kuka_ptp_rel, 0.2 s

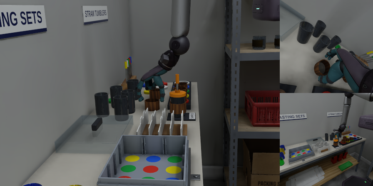R joints -2 76 4 100 22 -34 -9, 537 34 45, 0 0 -100, 98 -20 0, 71, tips 15 4 124, 24 91 126, 6 90 126, -10 40 66, -22 39 59. Torso joints 899. Base. Camera 373 1251 385, 16 -95 -25, -99 -16 -5

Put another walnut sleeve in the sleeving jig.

PTP_REL {A1 0.06, A2 1.36, A3 -0.02, A4 -1.16, A5 -0.29, A6 -0.18, A7 0.15}
GRIP(62.4)
SET_thumb({thumb_x 0.0, thumb_y 2.3, thumb_z 0.0})
SET_index({index_x 0.0, index_y -1.9, index_z 0.0})
SET_middle({middle_x 0.0, middle_y -1.9, middle_z 0.0})
